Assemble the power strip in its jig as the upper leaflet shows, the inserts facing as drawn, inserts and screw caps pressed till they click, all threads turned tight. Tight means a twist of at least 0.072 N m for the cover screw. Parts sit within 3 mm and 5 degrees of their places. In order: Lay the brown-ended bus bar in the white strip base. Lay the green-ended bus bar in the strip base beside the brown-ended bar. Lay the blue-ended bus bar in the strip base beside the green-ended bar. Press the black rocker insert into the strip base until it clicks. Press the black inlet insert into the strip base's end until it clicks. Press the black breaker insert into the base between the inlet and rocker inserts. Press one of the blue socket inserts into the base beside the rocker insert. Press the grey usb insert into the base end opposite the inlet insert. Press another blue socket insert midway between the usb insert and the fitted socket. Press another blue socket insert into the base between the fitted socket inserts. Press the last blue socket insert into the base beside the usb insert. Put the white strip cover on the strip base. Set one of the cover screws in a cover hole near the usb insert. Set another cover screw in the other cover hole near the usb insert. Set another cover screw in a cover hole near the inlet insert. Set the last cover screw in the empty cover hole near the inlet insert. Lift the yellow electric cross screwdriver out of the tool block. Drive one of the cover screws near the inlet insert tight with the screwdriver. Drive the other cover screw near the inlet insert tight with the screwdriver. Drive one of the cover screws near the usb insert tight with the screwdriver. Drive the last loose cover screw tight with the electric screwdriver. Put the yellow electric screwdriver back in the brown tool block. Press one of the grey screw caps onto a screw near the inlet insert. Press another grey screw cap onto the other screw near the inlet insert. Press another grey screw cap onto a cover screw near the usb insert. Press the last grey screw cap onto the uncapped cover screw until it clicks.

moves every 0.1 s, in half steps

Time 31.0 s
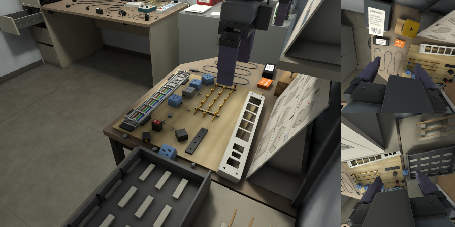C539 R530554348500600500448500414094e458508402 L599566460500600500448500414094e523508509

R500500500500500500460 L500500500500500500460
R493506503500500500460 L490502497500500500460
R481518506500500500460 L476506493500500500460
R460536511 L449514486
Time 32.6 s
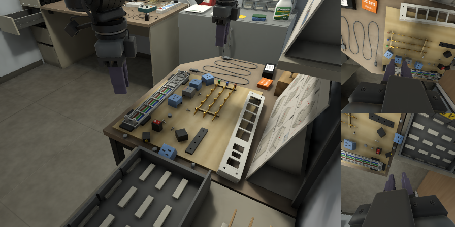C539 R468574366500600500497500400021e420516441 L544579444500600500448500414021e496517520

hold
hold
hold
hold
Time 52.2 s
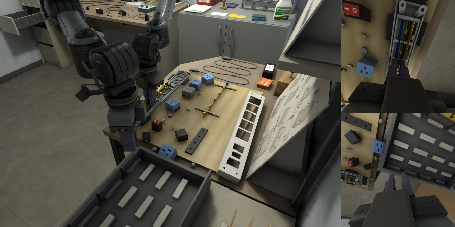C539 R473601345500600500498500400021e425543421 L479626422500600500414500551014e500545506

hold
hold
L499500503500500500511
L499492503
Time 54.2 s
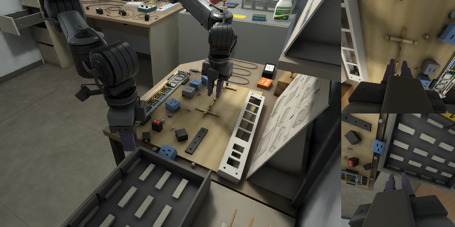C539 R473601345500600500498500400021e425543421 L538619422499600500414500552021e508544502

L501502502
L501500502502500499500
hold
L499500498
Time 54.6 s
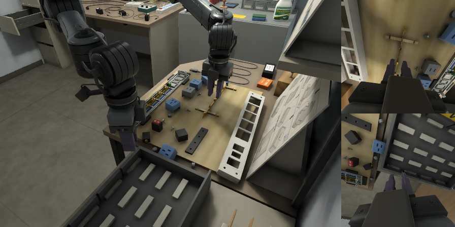C539 R473601345500600500498500400021e425543421 L538619422500600500414500551021e508544502

L499502498
L500506500
L500510500
L499518498
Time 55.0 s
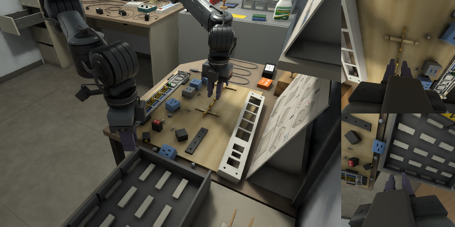C539 R473601345500600500498500400021e425543421 L538621422500600501414500552021e509543502

L499524498
L500524500
L500520500
L500514500
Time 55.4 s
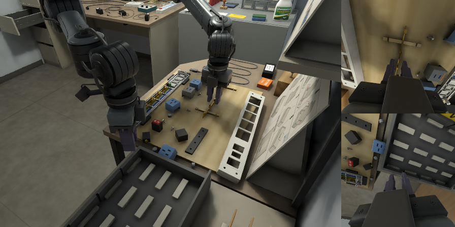C539 R473601345500600500498500400021e425543421 L538626422500600501414500551021e511543501

L500510500498500501479
hold
hold
hold
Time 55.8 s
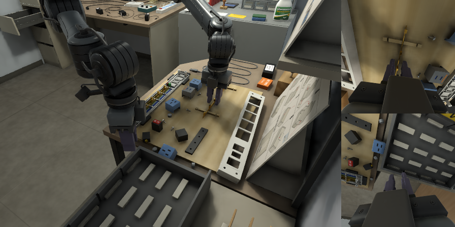C539 R473601345500600500498500400021e425543421 L538627422500600500414500551014e511543501

hold
hold
hold
L500494500
L500486500
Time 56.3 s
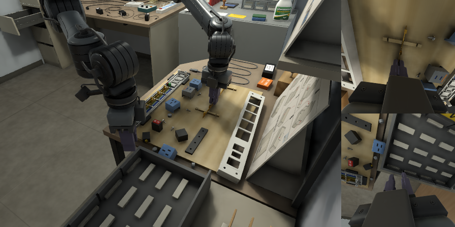C539 R473601345500600500498500400021e425543421 L538626422500600500414500552004e511543501

L500476500
L497466499
L487462498
L470466497
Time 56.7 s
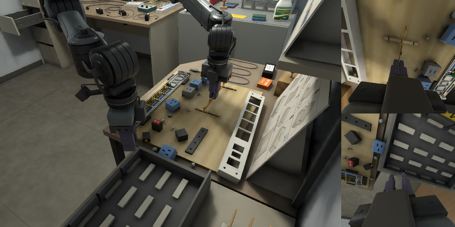C539 R473601345500600500498500400021e425543421 L537619422500600499414500551004e508544502

L442476497
L419486497
L399494495
L387498495
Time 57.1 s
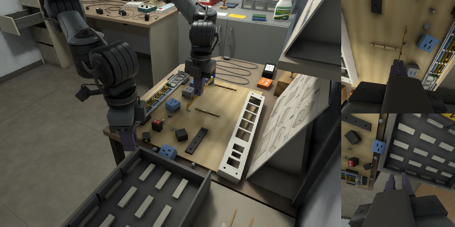C539 R473601345500600500498500400021e425543421 L520616421500600500414500551004e502545506

L383500496
L385502495500500500500
L389502494
L395502496
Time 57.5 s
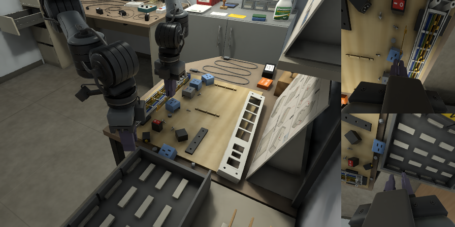C539 R473601345500600500498500400021e425543421 L495616420500600500414500551004e499545508

L414510496
L437518496
L464524498
L485526498
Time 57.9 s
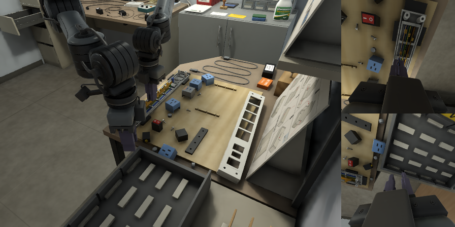C539 R473601345500600500498500400021e425543421 L480619419500600500414500551004e499545505

L497522499
L500514500
hold
hold
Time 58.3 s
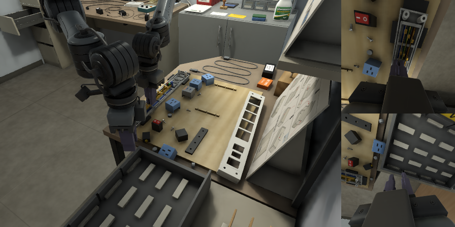C539 R473601345500600500498500400021e425543421 L480623419500600500414500551004e499545504

L500500500
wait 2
L500502500
L500506500
L500510500
L500512500
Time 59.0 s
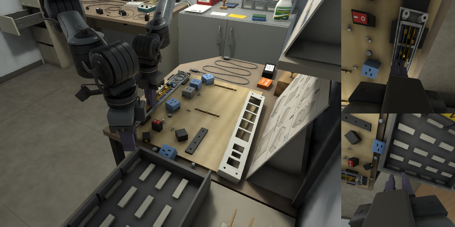C539 R473601345500600500498500400021e425543421 L479625419500600500414500551004e500545503

L500510500
L500508500
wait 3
L500500500
hold
hold
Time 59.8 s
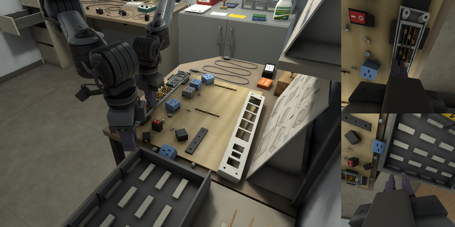C539 R473602345500600500498500400021e425543421 L479626419500600500414500551004e500544503

hold
L500500500500500500510
L500500500500500500506
hold
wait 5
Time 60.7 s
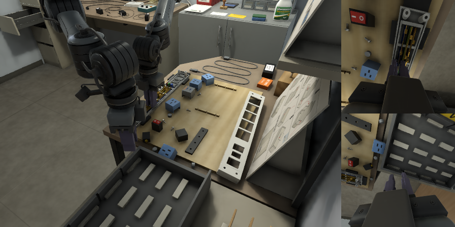C539 R473601345500600500498500400021e425543421 L480626419500600500414500551010e500544503

R500500504500496500525 L500498500
R504504519500488500500 L500492500
R510512536500476500500 L502480503
R517518560500460500500 L507464508502496499500
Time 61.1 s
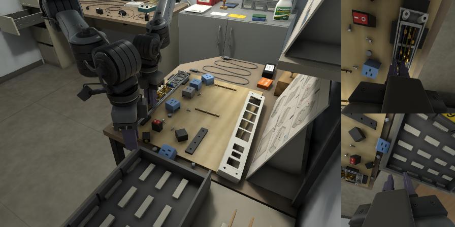C539 R474603349500600500508500400035e422542422 L480623419500600500414500551010e500545504

R524524579500446500500 L518456515502490499500
R528528593500436500500 L535458530500480500500
R531530598502430499500 L555466549500468500500
R531532603502430499500 L574474565500458500500
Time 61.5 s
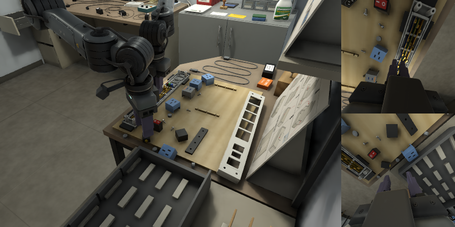C539 R480608369500600499552500415046e409540420 L487614426500600500407500538010e498545514

R530532596502434499500 L587480574500450500500
R524530583502442499500 L591482578500448500500
R519526563502456499500 L591482578500448500500
R511520538502474499500 L591482578502448499500
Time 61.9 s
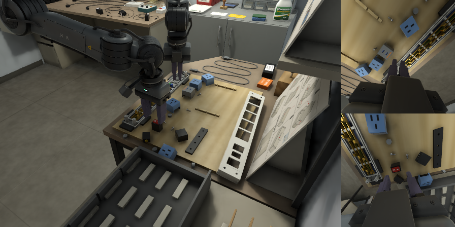C539 R485615387500600500583500444046e402539407 L507610443499600500400499500010e491542531

R506514517502488499500 L591482578502448499500
R503506505500494500500 L590482576500446500500
L590482576500446500500
L590482576501448497500
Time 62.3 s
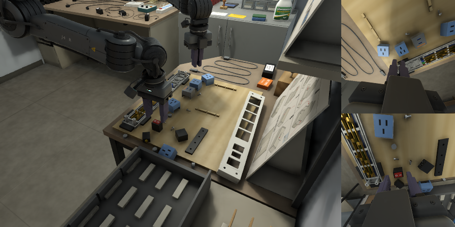C539 R486617389500600500586500450046e402540404 L527606460499600500408499460010e477539534

L593482577501448497500
R500500500 L593482577502448499500
L587482574502450499500
L581484568500454500500
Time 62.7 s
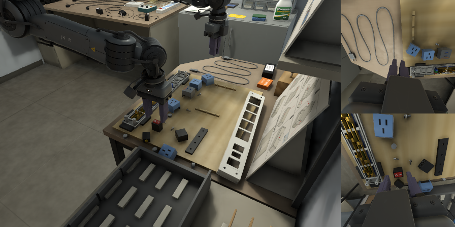C539 R486617389500600500586500449046e402540405 L547602477500600500430500428010e469539524

L569486556500460500500
L548490537502472499500
L529494520502484499500
L511498507
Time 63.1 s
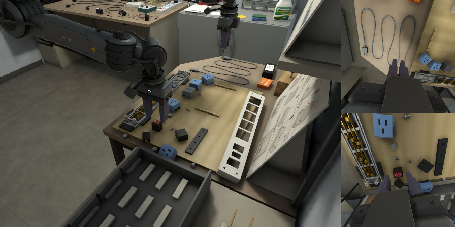C539 R486617389500600500586500449046e402540405 L558599487500600500448500415010e472541517

hold
L499502498
hold
hold
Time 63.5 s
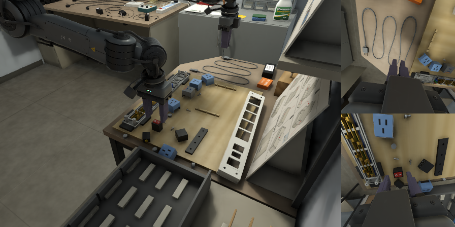C539 R486617389500600500586500449046e402540405 L558599487500600500448500414010e473541517

R500506500
R500510500500502500500
R500516500
R500522500
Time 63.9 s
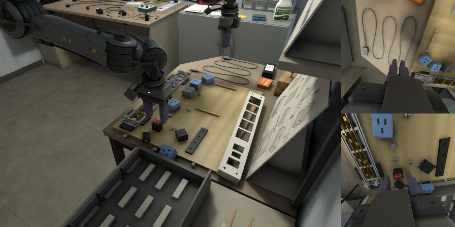C539 R486618389500600500586500449046e402540403 L558599487500600500448500414010e473541517

R499524498
R499520498
R500514500
R501510502502500499460
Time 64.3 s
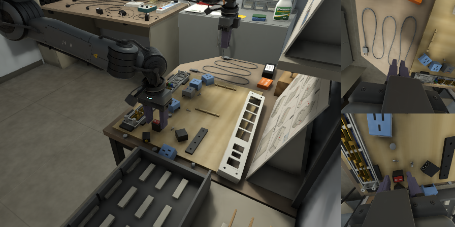C539 R486623389500600500586500449046e403540400 L558599487500600500448500414010e473541517

R500504500502500499460
R500500500500500500460
hold
hold
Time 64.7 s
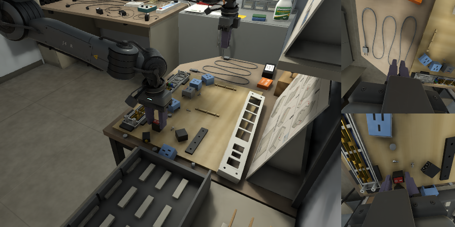C539 R486624389500600500586500449031e403540400 L558599487500600500448500414010e473541517

R500500500500500500469
hold
R500494500
R500484500
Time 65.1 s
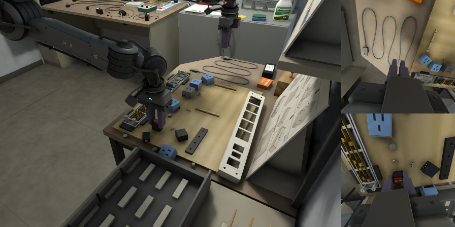C539 R486623389500600500586500449029e403540400 L558599487500600500448500414010e473541517

R501470502
R500462504
R503462521
R508468544
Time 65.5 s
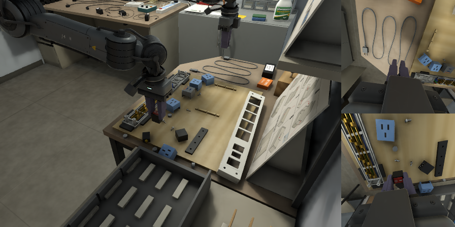C539 R487615393500600500586500448029e402539405 L558599487500600500448500414010e473541517

R515478575
R522490599
R525496616
R525500623
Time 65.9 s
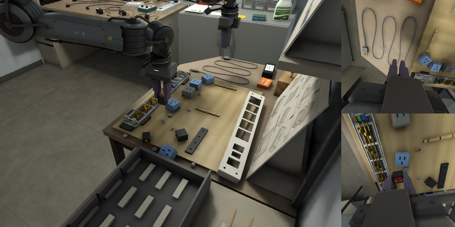C539 R491613415500600500586500449029e404540398 L558599487500600500448500414010e473541517

R524500625
R524500625
R526500624
R526502620
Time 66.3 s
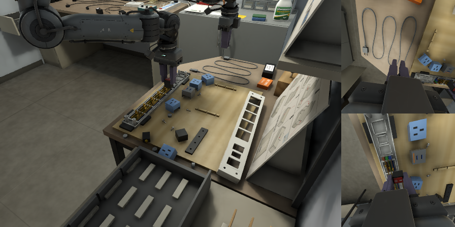C539 R497613442500600500586500449029e418543396 L558599487500600500448500414010e473541517

R521508604
R515514580
R510522548
R504528523
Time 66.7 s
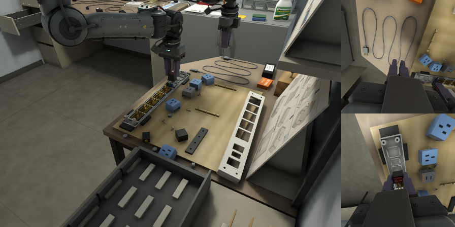C539 R500617457500600500586500449029e430545401 L558599487500600500448500414010e473541517

R501524509
R499516503
hold
R501502497
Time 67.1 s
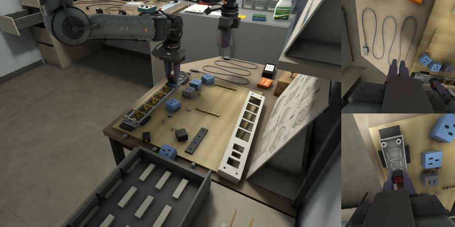C539 R500620458500600500586500449029e432545402 L558599487500600500448500414010e473541517

hold
hold
hold
R499502503
R500504504
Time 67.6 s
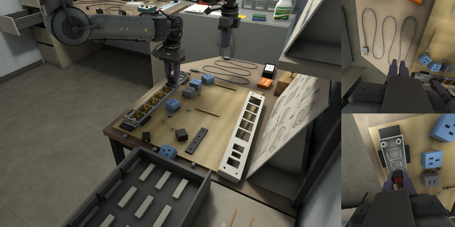C539 R500620458500600500586500449029e432545402 L558599487500600500448500414010e473541517

R502508503
R501512502
R500512500
R500512500
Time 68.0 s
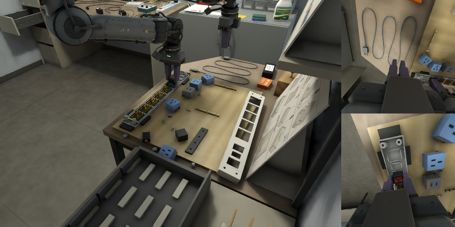C539 R500622458500600500586500449029e433545402 L558599487500600500448500414010e473541517

R500512500
R500514500
R500516500500502500500
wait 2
R500510500
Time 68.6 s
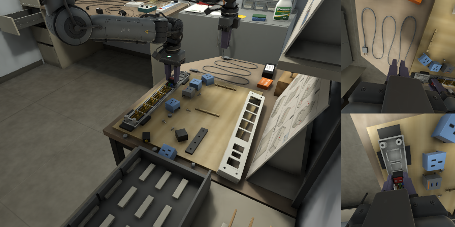C539 R500623458500600500586500448029e433545402 L558600487500600500448500414010e473541517

R500506500
R500504500
hold
hold
R500500500500500500500
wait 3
R500500500500500500510
R500500500500500500508
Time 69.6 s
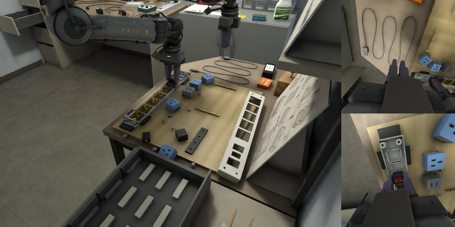C539 R500623458500600500586500448029e433545402 L558599487500600500448500414010e473541517

hold
hold
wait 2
R500498500500500500511
R500492500
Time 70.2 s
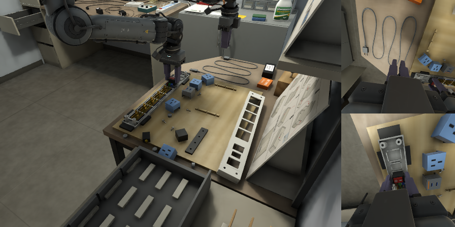C539 R500622458500600500586500448037e433545402 L558599487500600500448500414010e473541517

R500482500500502500500
R500466496500504500500
R501460486500510500500
R501464471500524500500
